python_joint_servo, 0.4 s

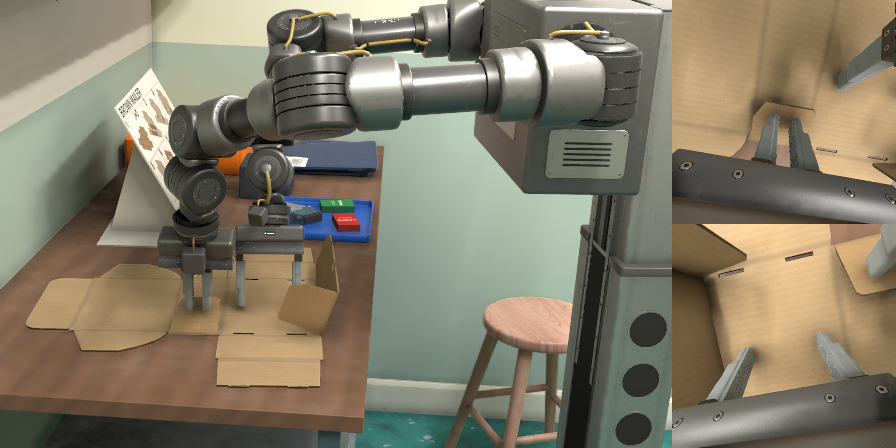R joints 86 6 -114 89 -45 -1 83, 492 34 17, 0 34 -94, 100 0 0, 75. L joints 89 12 -113 70 -57 13 57, 602 98 40, 0 -20 -98, -100 7 -1, 14. Torso joints 740. Base. Camera 519 1540 653, -8 -94 -32, -100 7 4
right.servo_j([1.495, 0.102, -1.994, 1.555, -0.790, -0.024, 1.440])
right.gripper.move(0.075)
left.servo_j([1.549, 0.207, -1.980, 1.220, -0.998, 0.222, 1.003])
left.gripper.move(0.014)
torso.move(0.740)
base.move(0.000, 0.000, 0.000)

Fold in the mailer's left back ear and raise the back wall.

right.servo_j([1.470, 0.088, -2.009, 1.516, -0.777, -0.022, 1.417])
right.gripper.move(0.076)
left.servo_j([1.506, 0.145, -1.994, 1.132, -1.003, 0.216, 1.028])
base.move(0.000, 0.000, 0.001)
